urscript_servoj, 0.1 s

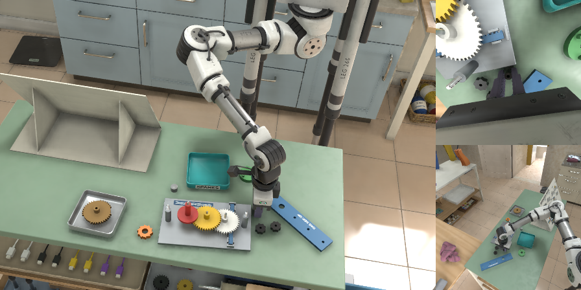R joints 57 100 -106 112 93 -72 -46, 698 -33 873, 0 -1 -100, -99 -16 0, 15. Torso joints 674. Base. Camera 1568 -23 2008, -69 -11 -72, -22 97 6
servoj([0.9984, 1.7494, -1.8526, 1.9506, 1.6303, -1.2516, -0.8109])
rq_move(221)
set_torso([0.674])
set_base([0.000, 0.000, 0.0000])

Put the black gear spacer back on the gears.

servoj([1.0077, 1.7665, -1.8233, 1.9547, 1.6560, -1.2725, -0.8191])
rq_move(255)
